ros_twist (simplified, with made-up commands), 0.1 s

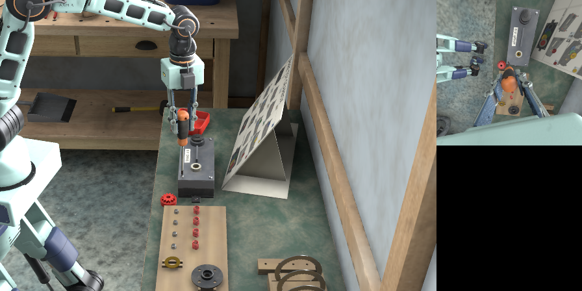R 447 198 244, 0 -1 -100, 82 58 -1, 32. Base. Camera 799 -1054 1051, -16 81 -56, 98 22 3

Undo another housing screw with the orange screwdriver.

twist: {linear: {x: -0.004, y: -0.003, z: 0.000}, angular: {x: -0.01, y: -0.01, z: -2.15}}
gripper: {position: 0.000}
cmd_vel: {linear: {x: 0.000, y: 0.000}, angular: {z: 0.00}}
